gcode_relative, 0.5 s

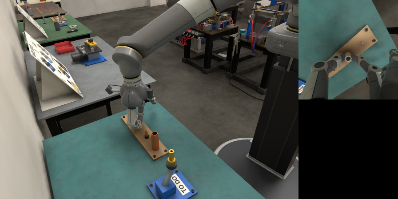R 683 -265 42, -4 -3 -100, -82 -57 5, 14, tips 0 -20 176, 30 119 161, 0 17 178, -30 119 161. Camera 1031 270 561, -50 -66 -55, -77 63 -6

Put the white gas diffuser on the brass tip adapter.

G91 G1 X4.8 Y15.4 Z55.7 A0.0 B-0.1 C11.2 S0.0
M100 (thumb) 0.0 1.0 0.4
M100 (index) 0.0 -12.3 8.1
M100 (middle) 0.0 -1.1 0.0
M100 (ring) 0.0 -12.3 8.1
